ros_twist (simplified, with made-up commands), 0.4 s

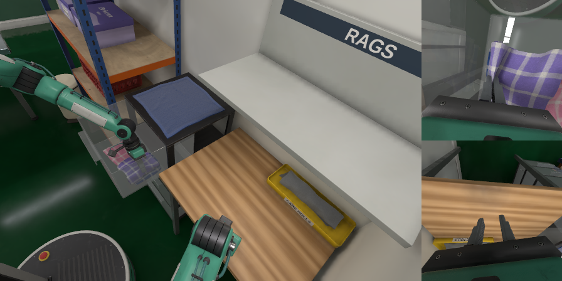R 642 -197 914, 37 22 -91, -51 86 0, 32. L 485 241 712, 11 -42 -90, -23 87 -44, 3. Base. Camera 464 -350 1575, 34 56 -76, 90 -42 9

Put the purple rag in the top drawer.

right_twist: {linear: {x: 0.000, y: 0.000, z: 0.000}, angular: {x: 0.00, y: 0.00, z: 0.00}}
right_gripper: {position: 0.032}
left_twist: {linear: {x: 0.006, y: -0.010, z: -0.014}, angular: {x: 0.22, y: 0.07, z: 0.00}}
left_gripper: {position: 0.018}
cmd_vel: {linear: {x: 0.000, y: 0.000}, angular: {z: 0.000}}
